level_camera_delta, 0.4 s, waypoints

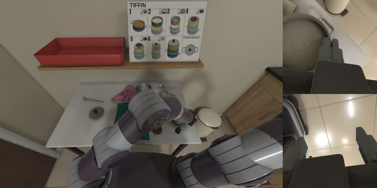R 526 603 154, 0 100 0, 100 0 0, 94. L 300 602 333, 48 79 37, 62 -1 -79, 4. Base. Head 0 48. Camera 701, 0 74 67, 100 0 0

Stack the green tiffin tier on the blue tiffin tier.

R500500500 L499500500500501500520 B500500500
